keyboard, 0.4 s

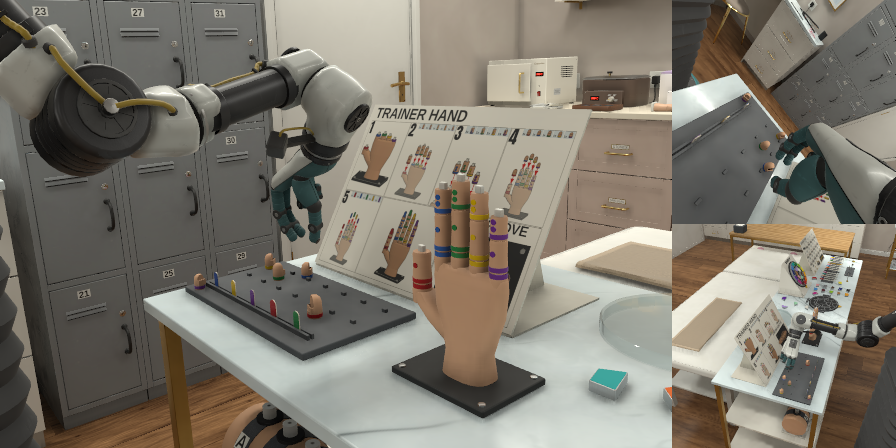R -60 238 919, 13 98 13, -72 0 69, 23, tips 15 28 125, 24 66 126, 6 65 125, -10 40 66, -22 39 59. Base. Camera 331, -1 24 97, 100 5 0

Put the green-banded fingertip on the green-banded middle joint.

> a36 f26 w23 i1 q15 l1
